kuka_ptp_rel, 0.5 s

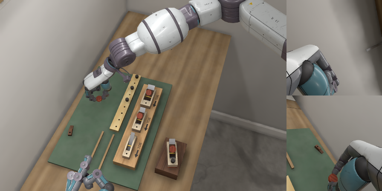R joints 101 43 -104 87 77 -38 17, 810 -154 110, -1 -1 -100, 82 57 -1, 9, tips 22 39 153, 24 79 155, 9 56 79. L joints 15 43 6 132 63 -24 88, 602 222 431, 34 -92 18, -94 -35 0, 0, tips 29 -54 100, 26 -60 154, 8 -54 93. Torso joints 533. Base. Camera 369 444 1130, 22 -54 -81, -92 -38 1

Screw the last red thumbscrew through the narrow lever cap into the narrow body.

R: PTP_REL {A1 -5.44, A2 -14.22, A3 6.72, A4 -18.07, A5 18.83, A6 -3.36, A7 -32.75}
R: GRIP(0.0)
L: PTP_REL {A1 -0.13, A2 0.00, A3 -0.07, A4 -0.06, A5 0.04, A6 0.08, A7 -0.10}
